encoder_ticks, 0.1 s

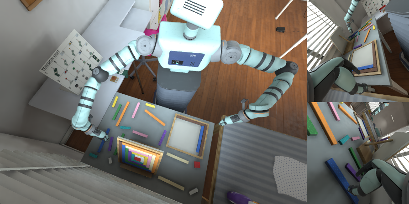R joints 51 65 -48 50 145 -76 -87, 567 -450 43, 30 -4 -95, 17 99 1, 19, tips 13 18 105, 13 61 105, 6 36 62. L joints 26 87 -25 122 118 -60 -16, 397 278 132, 1 0 -100, -42 91 0, 19, tips 12 -17 105, 13 -61 106, 5 -37 62. Torso joints 243. Base. Camera 667 -115 940, -40 -5 -91, -12 99 0
2623,2790,1504,2622,3703,1184,1055,19,13,18,105,13,61,105,6,36,62,2339,3037,1758,3430,3390,1368,1867,19,12,-17,105,13,-61,106,5,-37,62,243,0,0,2048

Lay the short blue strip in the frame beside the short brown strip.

2618,2761,1532,2570,3681,1163,1033,18,13,17,105,13,61,105,6,37,62,2338,3036,1758,3430,3389,1369,1867,19,13,-17,105,13,-61,106,5,-37,62,243,0,0,2048
